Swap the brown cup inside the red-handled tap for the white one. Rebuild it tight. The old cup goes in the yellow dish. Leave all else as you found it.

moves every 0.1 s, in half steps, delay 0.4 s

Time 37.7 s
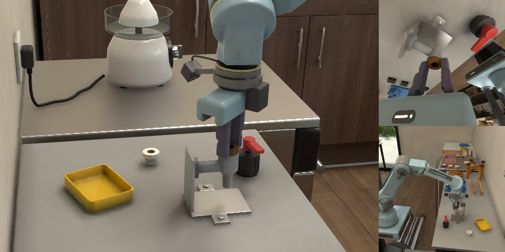C524 R516600461500600500553500585027e585519493

R413508507500534500500
R396526507500540500500
R390534507500542500500
R397538505500540500500
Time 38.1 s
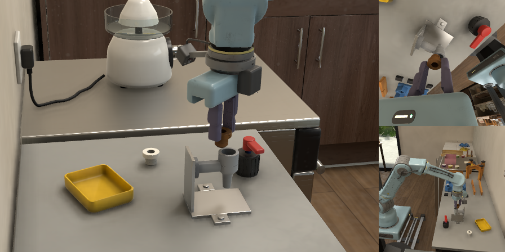C524 R509594462500600500561500579027e582522492

R405538506500536500500
R416534505499532502500
R427534505501526503500
R444530502502520501500
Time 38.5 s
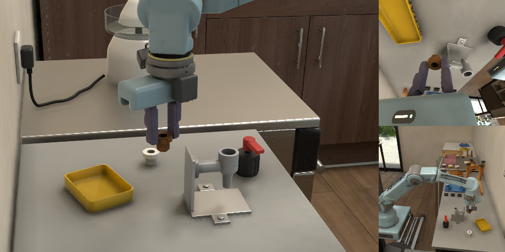C524 R489600464501600500580500561027e568533489

R466524501500512500500
R485514501500506500500
hold
hold
